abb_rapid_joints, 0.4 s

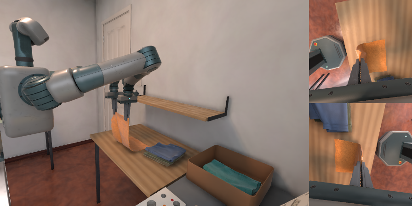R joints 115 29 -119 111 107 -63 -9, 556 -104 254, 0 9 -100, -99 13 1, 3. L joints 102 28 -101 103 102 -78 -24, 581 78 254, -2 -9 -100, 99 -13 -1, 3. Torso joints 684. Base. Camera -67 -921 564, 73 66 -19, 67 -74 4
T_ROB_R: MoveAbsJ [115.5,28.7,-119.1,110.9,107.5,-63.0,-9.5], vmax, fine, tool0;
T_ROB_R: g_MoveTo 3.1;
T_ROB_L: MoveAbsJ [101.9,27.9,-101.1,103.2,101.5,-78.0,-24.3], vmax, fine, tool0;
T_ROB_L: g_MoveTo 3.2;
Set_torso [683.8];
Set_base [0.0,0.0,0.0];

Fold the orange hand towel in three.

T_ROB_R: MoveAbsJ [112.5,28.8,-119.2,110.5,110.3,-62.9,-11.1], vmax, fine, tool0;
T_ROB_R: g_MoveTo 3.7;
T_ROB_L: MoveAbsJ [99.5,27.9,-101.7,103.3,103.6,-78.6,-24.5], vmax, fine, tool0;
T_ROB_L: g_MoveTo 3.8;
Set_base [-0.1,-0.1,0.0];
